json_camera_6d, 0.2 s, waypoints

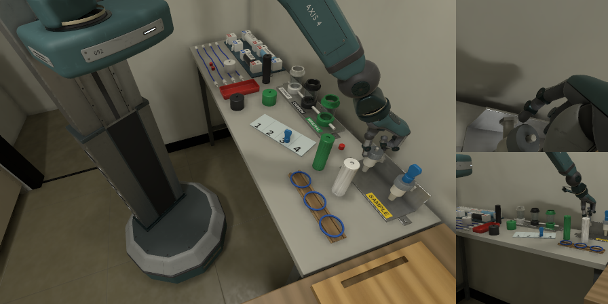R 392 -6 610, 7 67 74, 97 12 -20, 21, tips 0 21 125, 29 70 125, 7 45 69. Base. Camera 576, -7 -68 -73
{"arm": {"position": [0.392, -0.006, 0.610], "rotation": [0.223, -0.729, 0.648, 0.973, 0.121, -0.199], "gripper": 0.021, "thumb": [0.000, 0.021, 0.125], "index": [0.029, 0.070, 0.125], "middle": [0.007, 0.045, 0.069]}, "base": [0.000, 0.000, 0.000]}

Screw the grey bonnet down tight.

{"arm": {"position": [0.392, -0.006, 0.610], "rotation": [0.222, -0.730, 0.647, 0.973, 0.120, -0.198], "gripper": 0.007, "thumb": [-0.003, 0.032, 0.124], "index": [0.032, 0.060, 0.125], "middle": [0.007, 0.045, 0.068]}, "base": [0.000, 0.000, -0.001]}
